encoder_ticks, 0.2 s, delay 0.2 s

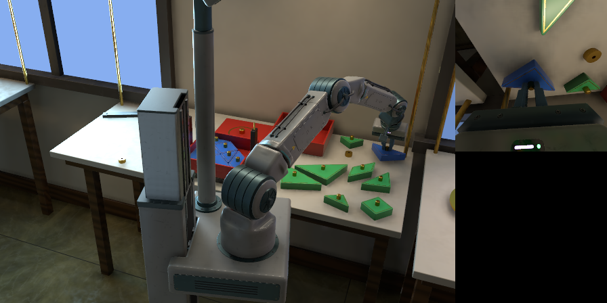R joints -58 61 -15 56 30 45 -38, 509 615 51, 11 37 -92, -96 29 0, 13. Torso joints 419. Base. Camera 145 -1023 939, -12 86 -50, 99 14 0
1389,2748,1882,2687,2387,2555,1615,13,419,0,0,2048

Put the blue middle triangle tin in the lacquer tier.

1293,2630,1840,2814,2388,2548,1659,0,419,0,0,2048
